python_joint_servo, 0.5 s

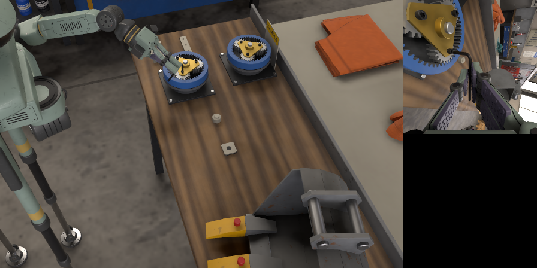R joints -103 90 68 131 54 48 -68, 637 60 138, 60 -64 -48, 34 -34 88, 5. Torso joints 573. Base. Camera 336 -988 1181, 22 58 -79, 94 -35 0
arm.servo_j([-1.802, 1.578, 1.189, 2.280, 0.946, 0.836, -1.184])
arm.gripper.move(0.005)
torso.move(0.573)
base.move(0.000, 0.000, 0.000)

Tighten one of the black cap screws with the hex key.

arm.servo_j([-1.839, 1.662, 1.199, 2.337, 1.015, 0.738, -1.314])
arm.gripper.move(0.000)
